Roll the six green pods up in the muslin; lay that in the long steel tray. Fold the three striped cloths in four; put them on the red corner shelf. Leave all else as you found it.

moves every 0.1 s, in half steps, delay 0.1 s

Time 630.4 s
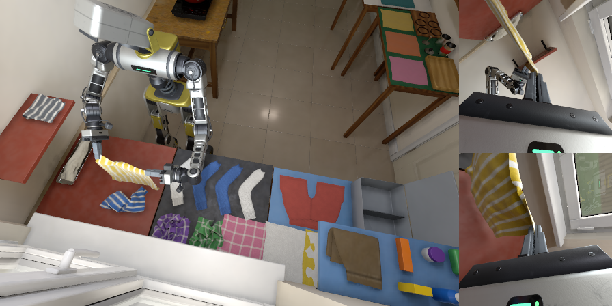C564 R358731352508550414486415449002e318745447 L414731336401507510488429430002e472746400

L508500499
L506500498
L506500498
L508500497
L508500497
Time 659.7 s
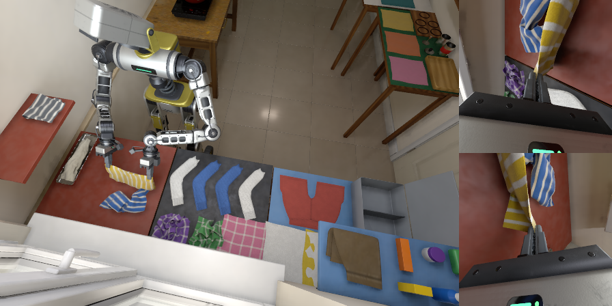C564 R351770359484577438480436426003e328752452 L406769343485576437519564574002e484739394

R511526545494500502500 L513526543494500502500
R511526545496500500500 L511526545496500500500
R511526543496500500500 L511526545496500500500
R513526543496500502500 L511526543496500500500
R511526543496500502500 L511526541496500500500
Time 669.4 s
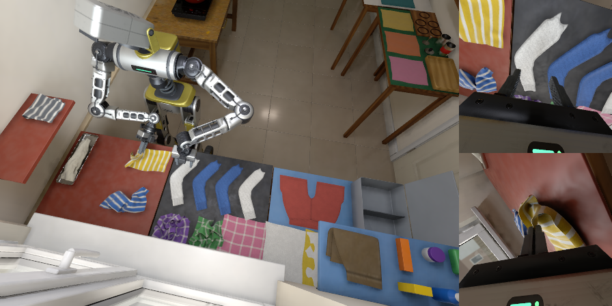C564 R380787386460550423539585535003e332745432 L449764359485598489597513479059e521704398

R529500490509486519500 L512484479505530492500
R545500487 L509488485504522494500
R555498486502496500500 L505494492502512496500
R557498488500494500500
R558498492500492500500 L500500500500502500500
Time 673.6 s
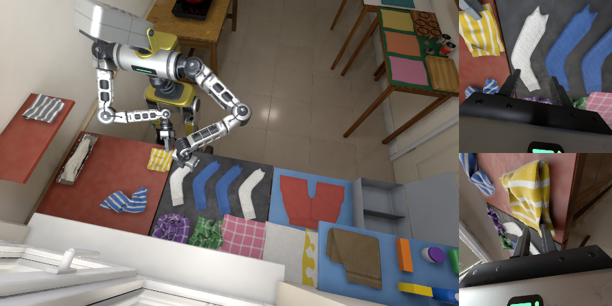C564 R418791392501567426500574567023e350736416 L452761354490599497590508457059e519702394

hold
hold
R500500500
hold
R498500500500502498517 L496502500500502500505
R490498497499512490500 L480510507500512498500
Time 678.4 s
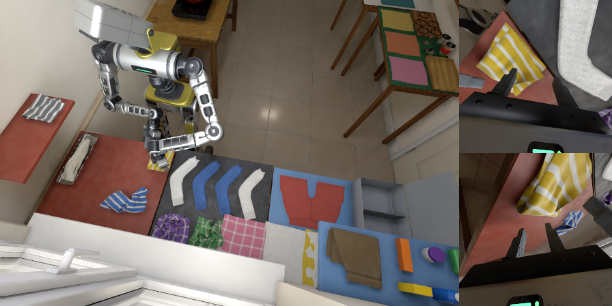C564 R390785391470570436566466433040e340757453 L417785369496600506547507412072e489718381

R474482498492522471500
R476482498492522473500
R476484498492522473500
R474484498494522472500
R474486500494520472500
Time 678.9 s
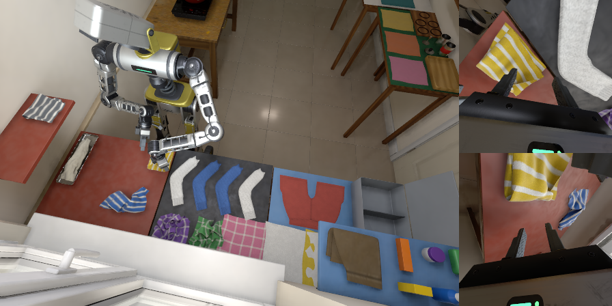C564 R383781391477573436538446425040e334757460 L417785369496600506547507412072e489718381

R474488500492522473500
R478490500492524473500
R480492499494524474500
R480494499494526476500
R480496499494528476500
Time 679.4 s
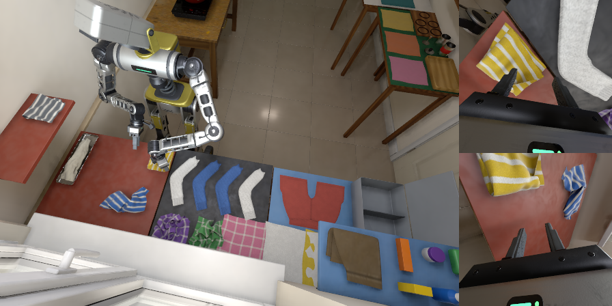C564 R376777391482575436505436424040e330756467 L417785369496600506547507412072e489718381

R482496499494528476500
R482498501496526478500
R480498501494526478500 L500504500
R480498499494528476500 L498510500500502500500
R480498499494528476500 L496518502
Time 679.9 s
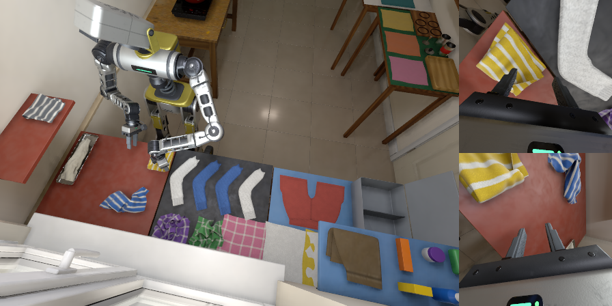C564 R371776391483575437471435430040e331757473 L417785369496600506547507412072e489718381

R482498499494526476500 L496520502500502500500
R482500501494526476500 L496522502
R480500501496528476500 L494522502500502500500
R480498499494528476500 L494520502500502498500
R482498501494526478500 L494520502500502498500
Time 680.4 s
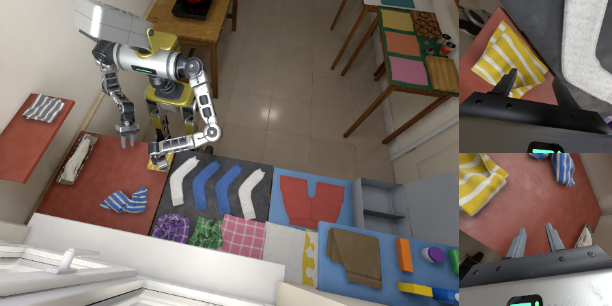C564 R365776391484576438439442445040e333757479 L416791370496600506545507411072e487721382

R486498501497520482500 L496516502500502500500
R490498499497514488500 L498510500
R494500500 L500506500
R498500502500502498500
hold
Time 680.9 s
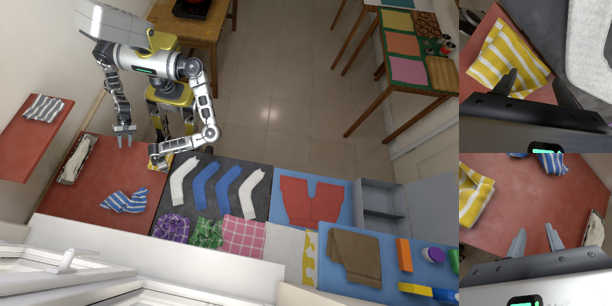C564 R362776391484577438424450458040e335757483 L415794370497600506544507411072e485722382

hold
L500502500
L500512500
L500518500
hold
L498498500
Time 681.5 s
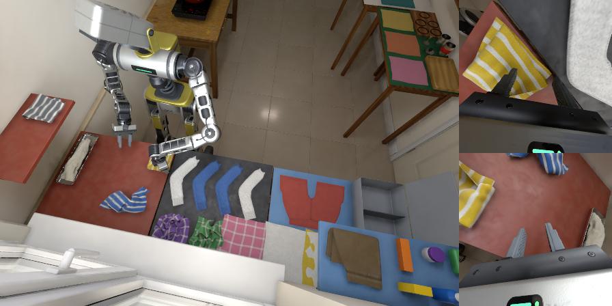C564 R362776391484577438423451459040e335757483 L415797370497600506544507411072e485723382

L498498500
L500502500
L500506500
L500504500500500500496
L500502500
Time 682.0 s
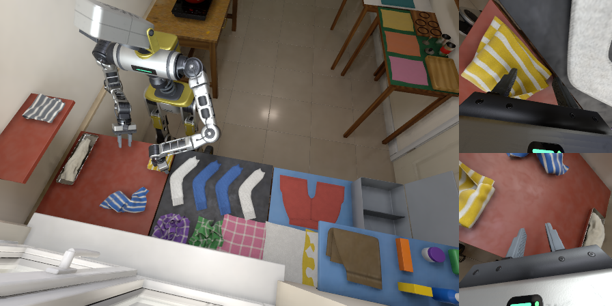C564 R362776391484577438423451459040e335757483 L415797370497600506544507411072e485724382

L500504500500500500494
hold
L500504500502500500492
hold
L500504500500500500495
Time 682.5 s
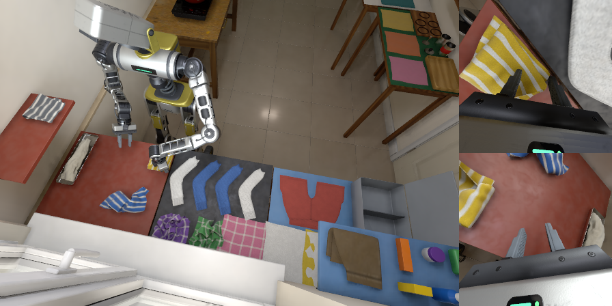C564 R362776391484577438423451459040e335757483 L415798370497600507544507411054e485724382

hold
L500506500502500500494
hold
L502506502502500502495
L500504502
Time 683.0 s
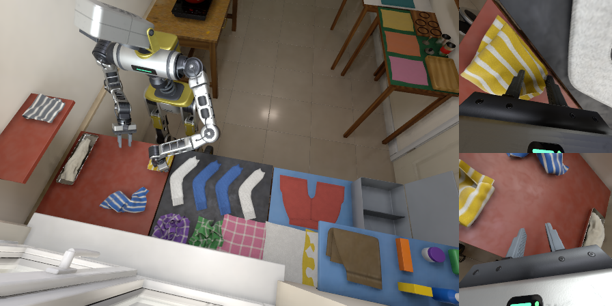C564 R362776391484577438423451459040e335757483 L415798370497600507544508411043e484724382

L500504502502500500493
L500506502502500500500
R500500498 L502506500502500502495
hold
L502504500502500500493
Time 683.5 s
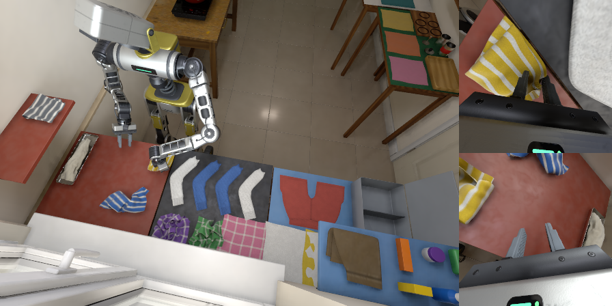C564 R362776391484577438423451459040e335757483 L415798370495600508544510411027e485724383

L502506502502500500500
L502506500502500500494
R500500500 L502506500502500500500
L502506500502500500493
L504506500502500502500
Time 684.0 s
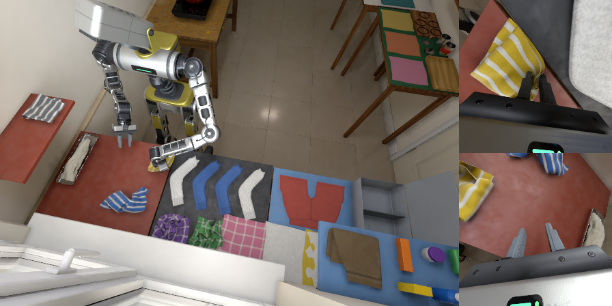C564 R362776391484577438423451459040e335757483 L415798370495599510544512411016e485724383

L504506500
L504506500502500500500
L502506500504500500494
L502506500504500500494
L502506500502500500495
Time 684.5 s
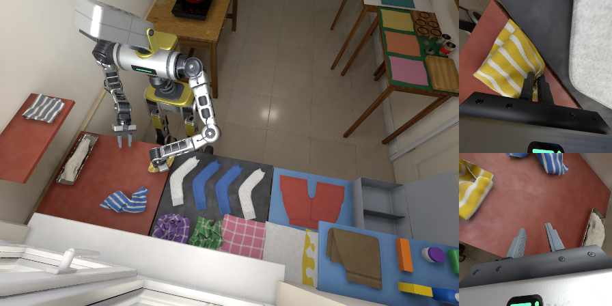C564 R362776391484577438423451459040e335757483 L415798370493599513544515411010e485724383

L502506500500500500495
L504506500500500500495
hold
hold
hold
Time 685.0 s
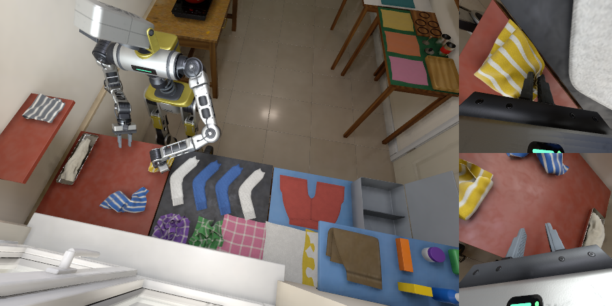C564 R362776391484577438423451459040e335757483 L415798370492599514544516411010e485724383

L502496502498498498500
L502486502498496496500
L500472502496494494500
L496462502496492494500
L494460504496492496500
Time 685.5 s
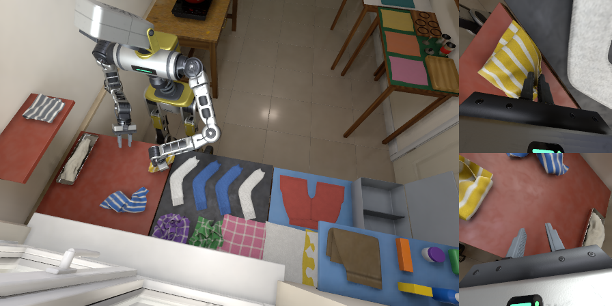C564 R362776391484577438423451459040e335757483 L415793370495599511547512413010e486723382

L492460505498490498500
L492460505498490498500
L492462505498490496500
L492472505498492498500
L494480504500496500500
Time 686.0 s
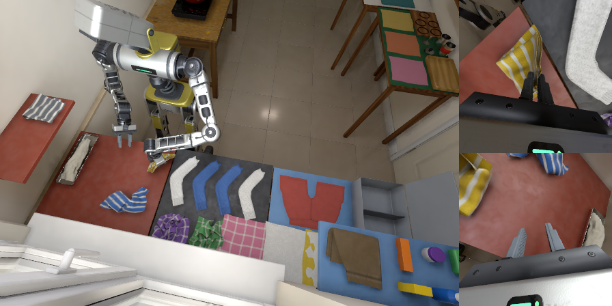C564 R362776391484577438423451459040e335757483 L413783372497600508555509417010e485719380

L498490502500498500500
hold
L500500500
hold
L500498500
L494484498500496498500
L488468497500490498500
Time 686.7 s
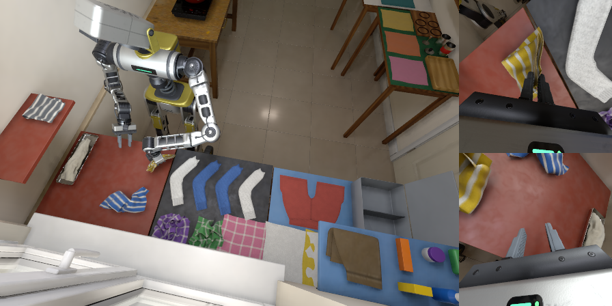C564 R362776391484577438423451459040e335757483 L412780372497600508557508418010e485719380

L484450497500486498500
L480438497500482498500
L478432496500482498500
L478432496500482498500
L478434496498482498500
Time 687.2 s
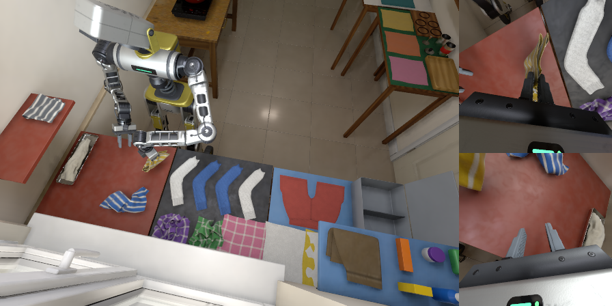C564 R362776391484577438423451459040e335757483 L407765371497600507569507427010e481714377

L480434495498482498500
L480432495500480498500
L478432496500480498500
L478434496500482498500e473456486
L480436495500482498500e477440486
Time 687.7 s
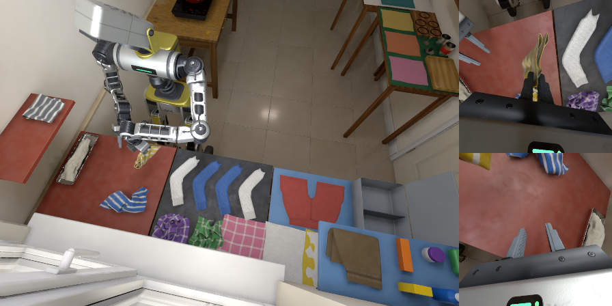C564 R362776391484577438423451459040e335757483 L401746370498600506581505441010e474706373

L484450497500486498500e483456491
L488466499500490500500e484474495
L494484498e494490498
hold
L500500500
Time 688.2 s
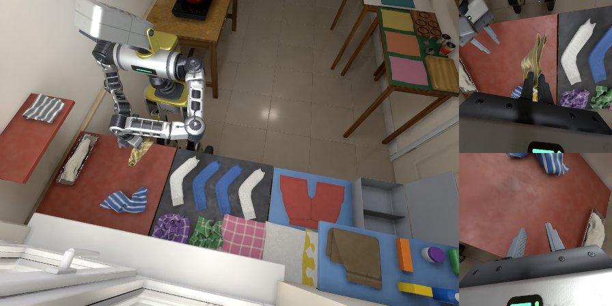C564 R362776391485577438423451459040e335757483 L398736369498600505586504449010e469696371

hold
hold
hold
B500500499
B500500492
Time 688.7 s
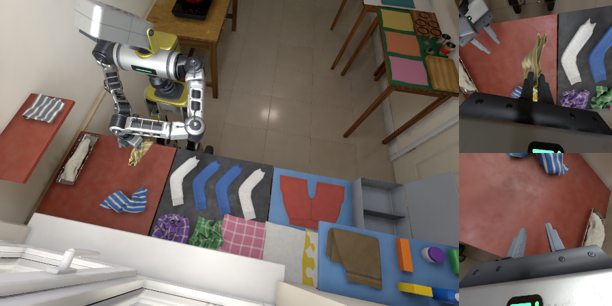C564 R362776391484577438423451459040e335757483 L398736369498600505586504449010e469696371

B500500480
B500500467
L498500500 B500500456
R498500502 B500500446
B500500437
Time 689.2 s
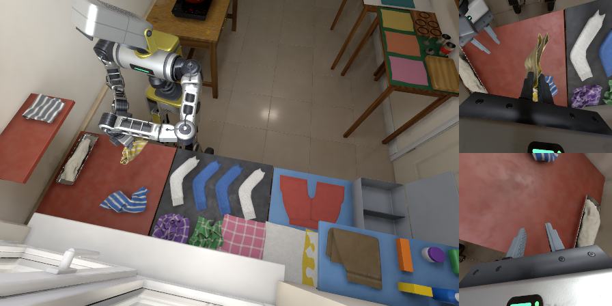C564 R353776397477577440419451468040e336757491 L386736372498600505580505440010e460696366

B500500431
L498500502 B500500427
B500500426
B500500428
B500500432
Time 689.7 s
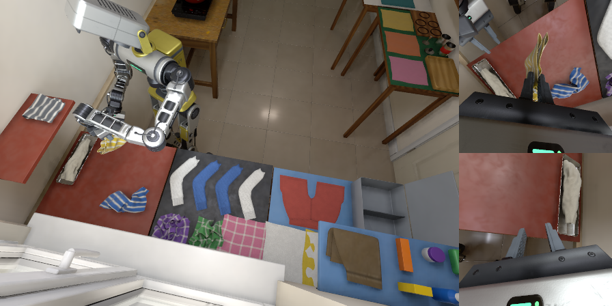C564 R335776417462577448413451491040e344757511 L360736384500600506560504420010e430696358

B500500437
B500500445
B500500455
L502498498 B500500467
R500500498 B500500479
